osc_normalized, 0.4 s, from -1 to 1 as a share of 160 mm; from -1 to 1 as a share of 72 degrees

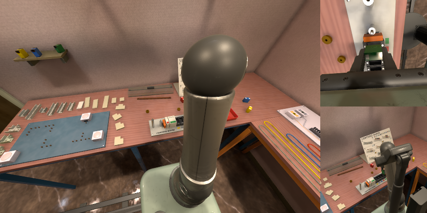R 376 -165 85, 0 0 -100, -100 -1 0, 35. Base. Head -12 49. Camera 9 134 632, 65 -13 -75, -20 -98 0

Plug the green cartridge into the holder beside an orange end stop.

[0.001, 0.003, -0.101, -0.001, -0.003, -0.003, 0.55, 0.000, 0.000, 0.000, 0.000, 0.000]
